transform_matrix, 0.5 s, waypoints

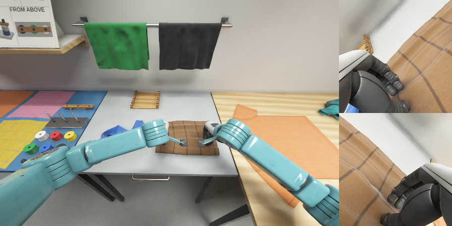R 511 -168 790, 2 0 -100, 100 -1 2, 20, tips 15 29 125, 21 64 125, 4 65 125. L 514 24 789, 2 0 -100, -100 1 -2, 19, tips 15 -30 124, 21 -64 125, 4 -64 125. Base. Head 0 45. Camera 180 0 1290, 71 0 -71, 0 -100 0
right matrix: 0.006 1.000 0.020 0.511 1.000 -0.006 0.002 -0.168 0.002 0.020 -1.000 0.790; gripper: 0.020; thumb: 0.015 0.029 0.125; index: 0.021 0.064 0.125; middle: 0.004 0.065 0.125
left matrix: -0.006 -1.000 0.017 0.514 -1.000 0.006 -0.003 0.024 0.003 -0.017 -1.000 0.789; gripper: 0.019; thumb: 0.015 -0.030 0.124; index: 0.021 -0.064 0.125; middle: 0.004 -0.064 0.125
base: 0.000 0.000 0.000
head: 0.001 0.785

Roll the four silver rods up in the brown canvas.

right matrix: 0.006 1.000 0.019 0.491 1.000 -0.006 0.002 -0.168 0.002 0.019 -1.000 0.789; gripper: 0.021; thumb: 0.016 0.029 0.125
left matrix: -0.007 -1.000 0.016 0.493 -1.000 0.007 -0.002 0.025 0.002 -0.016 -1.000 0.788; gripper: 0.020; thumb: 0.015 -0.029 0.124; middle: 0.004 -0.065 0.125
head: 0.003 0.784
